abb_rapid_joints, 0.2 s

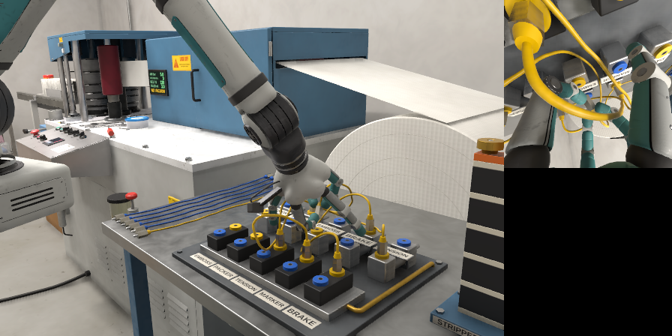R joints 62 33 111 69 31 -122, 443 -456 887, 59 -8 -80, 81 3 59, 20, tips 0 -17 132, 89 -29 145, 11 15 133, -12 15 133, -90 -29 145. Torso joints 654. Base. Camera -289 -756 1189, 82 50 -26, 51 -86 -3
MoveAbsJ [61.7,33.2,111.0,69.2,31.1,-121.9], vmax, fine, tool0;
g_MoveTo 20.3;
Set_thumb [0.0,-17.1,131.9];
Set_index [88.8,-28.9,144.9];
Set_middle [11.4,14.6,133.0];
Set_ring [-11.8,14.8,132.9];
Set_little [-89.5,-29.2,145.1];
Set_torso [654.2];
Set_base [0.0,0.0,0.0];

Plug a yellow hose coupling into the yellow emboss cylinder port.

MoveAbsJ [61.7,34.7,110.9,71.5,30.5,-124.5], vmax, fine, tool0;
g_MoveTo 5.7;
Set_thumb [0.0,-13.1,128.9];
Set_index [88.9,-29.1,144.7];
Set_middle [4.6,11.6,129.5];
Set_ring [-4.9,11.5,128.8];
Set_little [-89.3,-29.3,145.2];
Set_base [0.1,0.0,0.0];
